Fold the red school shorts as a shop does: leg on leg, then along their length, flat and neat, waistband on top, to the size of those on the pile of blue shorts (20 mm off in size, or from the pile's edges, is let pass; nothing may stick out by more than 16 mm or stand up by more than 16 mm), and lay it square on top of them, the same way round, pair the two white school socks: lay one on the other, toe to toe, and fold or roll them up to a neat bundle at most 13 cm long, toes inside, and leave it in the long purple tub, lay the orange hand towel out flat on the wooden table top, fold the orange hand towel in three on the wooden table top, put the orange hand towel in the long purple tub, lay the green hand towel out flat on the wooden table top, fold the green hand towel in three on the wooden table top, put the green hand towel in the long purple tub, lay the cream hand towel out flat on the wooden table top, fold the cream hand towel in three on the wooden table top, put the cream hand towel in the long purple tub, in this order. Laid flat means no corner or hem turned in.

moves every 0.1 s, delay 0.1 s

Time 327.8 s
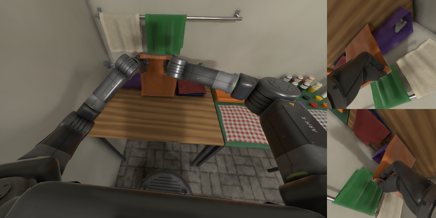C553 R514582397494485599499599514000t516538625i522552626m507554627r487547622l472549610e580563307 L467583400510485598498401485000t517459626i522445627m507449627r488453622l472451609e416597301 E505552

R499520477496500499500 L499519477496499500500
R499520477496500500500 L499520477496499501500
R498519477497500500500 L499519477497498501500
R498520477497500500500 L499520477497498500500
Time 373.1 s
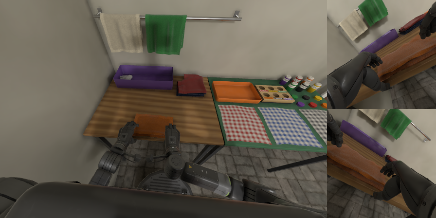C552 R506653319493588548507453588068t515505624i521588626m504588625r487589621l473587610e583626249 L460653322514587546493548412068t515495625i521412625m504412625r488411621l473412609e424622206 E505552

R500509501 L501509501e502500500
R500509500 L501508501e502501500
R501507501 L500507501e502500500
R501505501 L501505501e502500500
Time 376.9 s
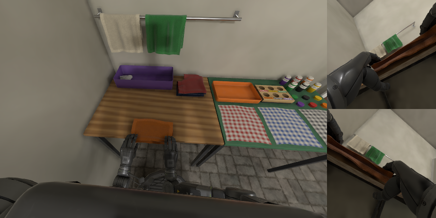C552 R505665313497530595502405530068t515505624i521588625m504588625r487589621l473587610e570631244 L459665316518530594497595470068t515495625i521412625m504412625r488411621l473412609e439625207 E505552

R500501499502500500500 L501501499502500500500e493501503
R500501498503500500500 L500501499503500500500e493502504
R500501498503500500500 L499501499503500499500e494502504
R500501498503501500500 L500500498503500499500e494501505
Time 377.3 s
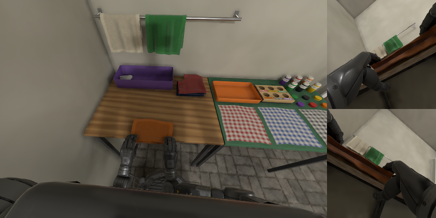C552 R505665312497527596502404527068t515505624i521588625m504588625r487589621l473587610e568631244 L459665315518527595498596473068t515495625i521411625m504412625r488411621l473412609e436626208 E505552

R500501499503501500500r500499500 L500501498503500500500e494501505
R500501499503500500500 L500501498503500500500e495501505
R500501499r500499501 L500501499502500500500e495501504
R501501499501500500500 L500500500501500500500i500501501
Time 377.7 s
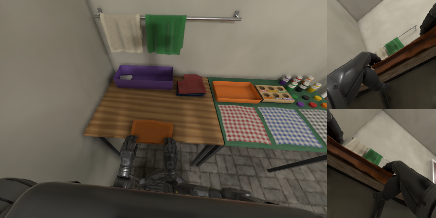C552 R505665311497523597502403523068t515505624i521588625m504588625r487589621l473587610e566631244 L459665314518523596498597477068t515495625i521411625m504412625r488411621l473412609e434626210 E505552

hold
hold
Rr500499499
hold
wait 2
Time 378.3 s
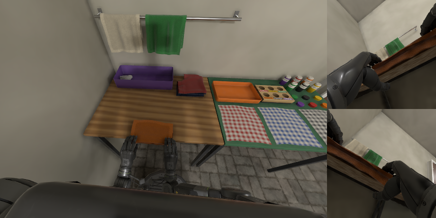C552 R505665311497522597502403522068t515505624i521588625m504588625r487589621l473587610e566631244 L459665314518522596498597478068t515495625i521412626m504412625r488411621l473411609e434626211 E505552

R500497501t500502500r500498500l499502499 L501497501i500499500r500501500l499499500
R500495501t500506500i500495500m500494500r500494500l499499500 L501495501t500496500i500503500m500505500r500505500l499503500e494499498
R501494502m500495500l499499499 L500494501e491498498
R501494502t500505500i500495500m500495500r500495500l499500499 L500494501t500496500m500505500r500505500e491498499
R501494501t500505500i500495500m500495500r500495500l499502498 L501494501t500496500i500503500m500505500r500505500l500503500e493498499
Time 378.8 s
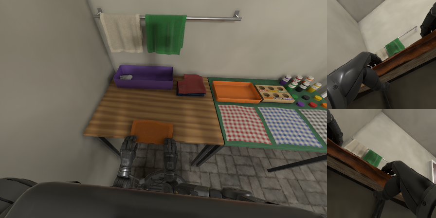C552 R505663311497522597502403522059t515510624i521584625m504584625r487584621l473583611e568631244 L459663314518522596498597478062t515492625i521414626m504416625r488415621l472415610e431625210 E505552

R500495501i500495500m500495500r500495500l499503498 L501495501t500496500i500503500m500505500r500505500l500504500e493498500
R500496501t500504500i500495500m500495500r500495500l499505498 L501496501t500496500m500505500r500505500l500504500e493499500
R500496501t500504500i500495500m500495500r500495500l500506499 L500496501t500496500i500503500m500505500r500505500l500504500e493499500
R501496501t500504500i500495500m500495500r500495500 L500496501t500496500i500504500m500505500r500505500l500504500e492499500
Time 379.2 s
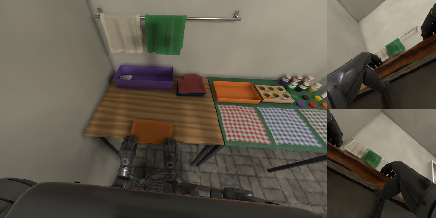C552 R505662311497522597502403522049t515515624i521578625m504578626r487578621l472587609e569631244 L459661314518522596498597478053t515488625i521417626m504421626r488421621l472419610e428625210 E505552

R501496501t500504500i500495500m500494500r500495500 L501496500t500496500i500504500m500505500r500505500l500504500e493498500
R501497501t500504500i500495500m500494500r500495500 L501497500t500496500i500505500m500505500r500505500l500504500e496499500
R500497501t500504500i500495500m500494500r500495500 L501496501t500496500i500506500m500506500r500505500l500504500
R500496501i500495500m500494500r500495500 L500496501t500495500i500506500m500506500r500505500l500504500
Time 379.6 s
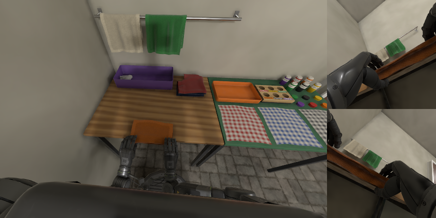C552 R505660311497522597502403522039t515519624i521573625m504573626r487573621l473590609e569631244 L459660314518522596498597478044t515483625i521422626m504427626r488426622l472423610e426624210 E505552

R501496501t500504500i500495500m500494500r500495500 L500496501t500495500i500507500m500506500r500505500l500504500
R501496501i500494500m500494499r500495500 L500496501t500495500i500507500m500506500r500505500l500505500
R500496501t500504500i500494500m500494499r500495500 L501496501t500495500i500507500m500506500r500505500l500505500
R500496501t500504500i500494500m500494500r500495500 L501496501t500495500i500507500m500506500r500505500l500505500
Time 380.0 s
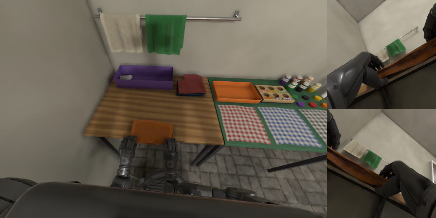C552 R505659311497522597502403522027t515523624i521566626m504565626r487566621l473590609e571630244 L459658314518522596498597478029t515477625i521431626m504435626r488433622l472430610e426624209 E505552

R501497501t500504500i500494500m500495500r500495500 L501496501t500494500i500507500m500506500r500505500l500506500
R501497501t499504500i500494500m500495500r500495500 L500496501t500494499i500507499m500506499r500505500l500506500
R500496501t499504500i500494500m500494500r500495500 L500496501t500494499i500507499m500506499r500505500l501506500
R500496501t500504500i500493500m500494500r500495500 L501496501t500495500i500507500m500506500r500505500l501506500
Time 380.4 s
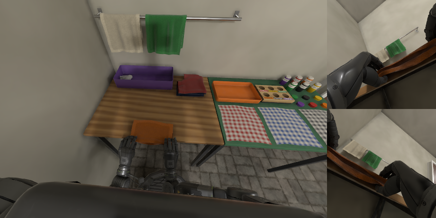C552 R505658311497522597502403522018t515527624i521560626m504560626r488561622l473590609e571630244 L459657315518522596498597478017t515472625i521439626m504441626r488439622l472436610e426623209 E505552

R501497501t500504500i500493499m500494499r500495500 L501497501i500505500m500505500r500505500l500506500
R501498501t500505500i500493499m500493499r500495500 Lt500496500i500506500m500506500r500505500l500506500
Ri500493498m500493499r500495500 L500499500t500494499i500507499m500507499r500505500l500506500
Rt500507499m500494499r500495500 Lt500493499i500507499m500507499r500505500l500506500
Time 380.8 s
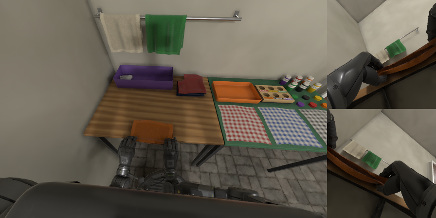C552 R505656312497522597502403522009t515530625i521554626m504554626r488555622l472590609e572630244 L459656315518522596498597478008t515469625i521445626m504446626r488445622l472443610e425623208 E505552

Rt500504499i500497499m500498499r500494500l500499500 Lt500497499i500507498r500505500l500506499
Rt501517495i499491497m501494497 Lt501483495i499509497m500506497r500505500
Rt503530488i498484493m501491495l500498501 Lt503469488i498515493m501510494
Rt504538482i497479490m501488493l500497501 Lt505459481i498520490m501512492
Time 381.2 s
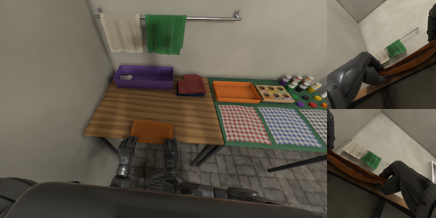C552 R505656312497522597502403522007t515531625i522553626m504553627r487549622l472589609e572630245 L459656314518522596498598478006t515470625i521449626m504449627r488451622l472450609e425623208 E505552

Lt505461482m501512493
Rt504536483l500499500
hold
R500498501499500500500 L501497502499500500500
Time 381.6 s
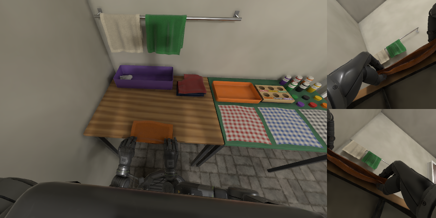C552 R505656312497522597502402522004t515533624i522552626m504552626r487549623l472587610e572630245 L459656315518522596498598478003t515466625i520449626m505448626r488452622l472451609e425623208 E505552

R501492502497500500500i496479490m501488494l500499500 L501492503497500500500i499521490m500513493
R501486503495500500500 L501486503495500500500
R501482504494500501500e514496502 L500482504494500501500
R501480505493500501500 L501479505493500501500
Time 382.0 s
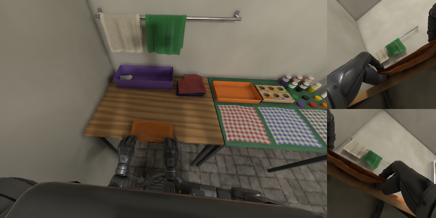C552 R505652312497527596502404527004t516533624i522552626m505551626r487548622l472586610e575630244 L459652315518527595498596473003t515467625i520449626m508449626r488453622l472451609e425622206 E505552

R501478506493500501500 L501477506493500501500
R501476508492500500500t504536483 L501476507492500500500
R501474509492500501500 L501475509492500500500
R501473511492500501500 L501473511492500501500
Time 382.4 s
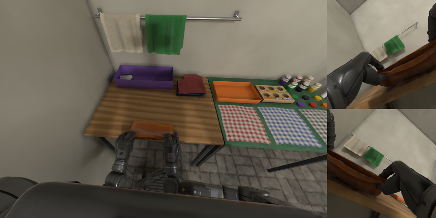C552 R505642315497539592503408539004t516533625i522551626m506551626r487548622l472586610e581628245 L459642318518538591497592461003t515467625i520449626m508449626r488453622l472451609e424618199 E505552

R500472512492500501500 L500472513492500501500
R500471515491500501500 L500470514491500501500
R500471516491500501500e503497510 L500471516491500501500
R499470517492499500500e501497514 L499470517492500501500
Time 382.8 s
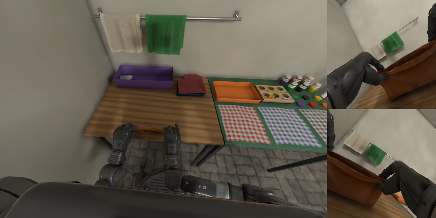C552 R505633320497548587504413549004t516533625i522551626m506551626r487548622l472586610e583627246 L459632323518548586496587452003t515467625i520449626m508449626r488453622l472451609e427618197 E505552

R499471518493500500500e498498514 L499471518493500500500
R499471519494500501500 L499471519494500500500
R498472519495500501500 L498472519494500501500
R497474519495500500500 L497474519495500501500
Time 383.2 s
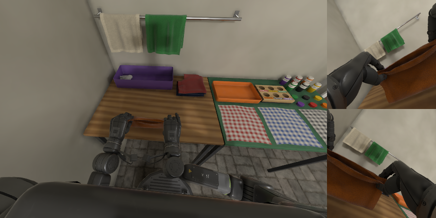C552 R504620327496557582505418557003t516533625i522551626m506551626r487548622l472586610e581626253 L458619330517557580495582443002t515467625i520449626m508449626r488453622l472451609e437623203 E505552

R497474519496500500500 L497475519496500500500
R496476519497500501500e490496520 L496477519497500500500
R495477519497500501500 L496477518497500500500e506512531
R495480518497500500500 L495479518497500500500e497510531
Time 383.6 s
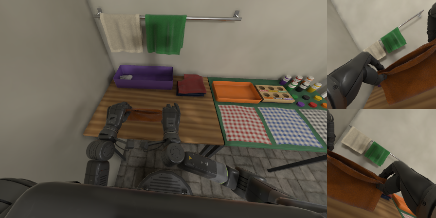C552 R502610335496561579505421561003t516532625i522551626m506551626r487548622l472586610e576624261 L457610338517561577495579439002t515467625i520449625m508449626r488453622l472451609e442628214 E505552

R495481517498500500500 L495480517498500500500e489508531
R495483516498500500500 L495483516498500501500e485506529
R496485515 L495485515e482505528
R496486513 L496486514e482503525
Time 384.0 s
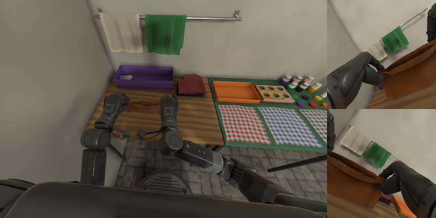C553 R500603341496563577505423564003t516532625i522551626m506551626r487548622l472586610e572622268 L455603344517563576494577437002t515467625i520450625m508449626r488453622l472451609e437631227 E505552

R497489512 L496489512e484501521
R498491509 L497492508e489500514
L499496504e495500507
Le499500503
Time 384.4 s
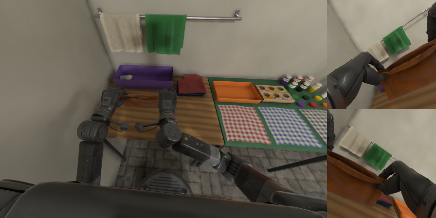C553 R499600344496564577505423564003t516532625i522551626m506551626r487548622l472586610e570621271 L453599347517563575495577437002t515467625i520450625m508449626r488453622l472451609e432631233 E505552

hold
R501499500 L501499500
hold
hold
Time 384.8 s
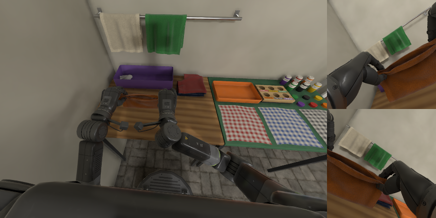C553 R499599344496563577505423564003t516532625i522551626m506551626r487548622l472586610e570621271 L453599347517563576495577437002t515467625i520450625m508449626r488453622l472451609e432631233 E505552

B502500500
L501499500499500500500 B510502500
B523504499
B537506499
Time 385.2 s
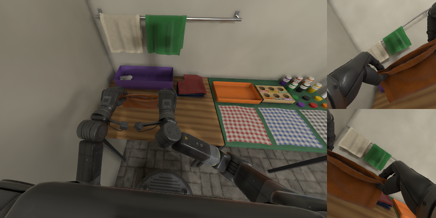C552 R499599345496563578505423563003t516532625i522551626m506551626r487548622l472586610e569621272 L453598348517563576495577437002t515467625i520450625m508449626r488453622l472451609e432632234 E505552

L500503507 B549508499
B556509498
B561510498
B562510498
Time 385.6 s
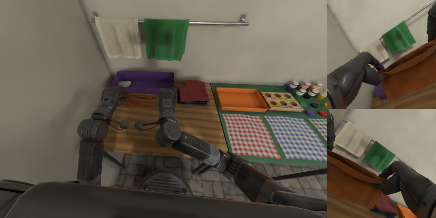C553 R499600345496564577505423564003t516532625i522551626m506551626r487548622l472586610e570621271 L453599348517564575495577436002t515467625i520450625m508449626r488453622l472451609e433631233 E505552

B559510499
B554508499
B544507499
B533505499
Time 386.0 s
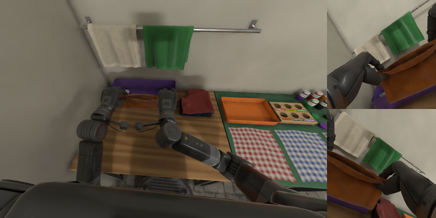C553 R499600344496564577505423564003t516532625i522551626m506551626r487548622l472586610e570621267 L453599347517564575495577436002t515467625i520450625m508449626r488453622l472451609e433631229 E505552

B520504499
hold
hold
hold
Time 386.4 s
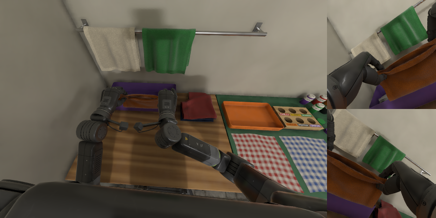C553 R499600343496564577505423564003t516532625i522551626m506551626r487548622l472586610e570621269 L453599346517564575495577436002t515467625i520450625m508449626r488453622l472451609e432631231 E505552

hold
hold
hold
hold
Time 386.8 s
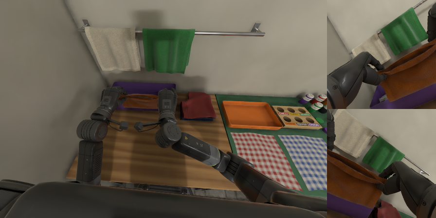C553 R499599344496563577505423564003t516532625i522551626m506551626r487548622l472586610e570621271 L453599347517564575495577436002t515467625i520450625m508449626r488453622l472451609e432631233 E505552

hold
hold
hold
hold
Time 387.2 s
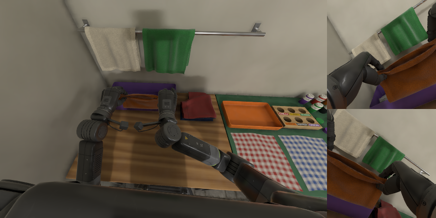C553 R499599344496563577505423564003t516532625i522551626m506551626r487548622l472586610e570621271 L453599347517564575495577436002t515467625i520450625m508449626r488453622l472451609e432631233 E505552

hold
hold
hold
hold
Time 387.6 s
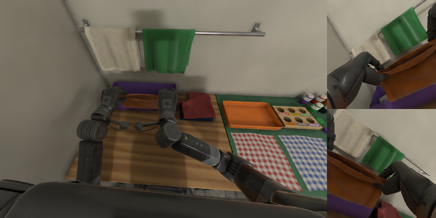C553 R499599344496563577505423564003t516532625i522551626m506551626r487548622l472586610e570621271 L453599347517564575495577436002t515467625i520450625m508449626r488453622l472451609e432631233 E505552

hold
R500499505 L500499505
R500499509 L500499509e493500510
R500499512 L500499513e490499513
R499499513 L500499514e489499514
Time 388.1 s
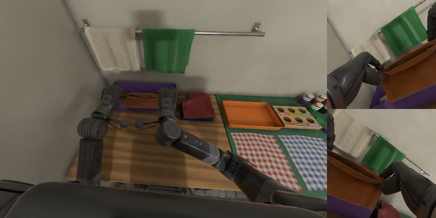C553 R499599347496563577505423563003t516532625i522551626m506551626r487548622l472586610e569620272 L453599350517564575495577436002t515467625i520450625m508449626r488453622l472451609e430631236 E505552

R499499515 L499499515500499500500e488498515
R499499516 L499499516e486497516
R500499517 L500499517
R500499518 L500499518
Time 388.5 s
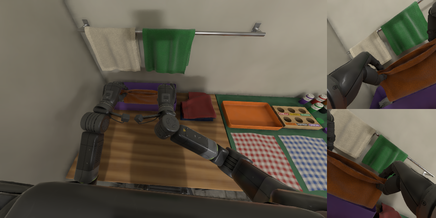C553 R498599353496563577505423564003t516532625i522551626m506551626r487548622l472586610e568619274 L453599356516564575495577436002t515467625i520450625m508449626r488453622l472451609e426631241 E505552

R501499519 L501499520
R501499520 L501499521
R503500522499500501500 L502499522
R503500523e501492511 L503500522
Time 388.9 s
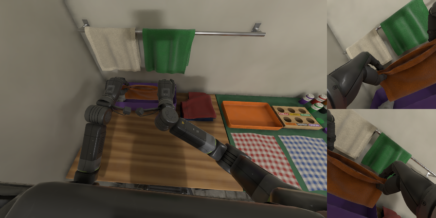C553 R498599362496564577505423564003t516532625i522551626m506551626r487548622l472586610e567617278 L453599365516564575495577436002t515467625i520450625m508449626r488453622l472451609e426630251 E505552

R503500524 L503501524
R503502524 L503501525
R503503524 L503502525
R503504523 L503503524
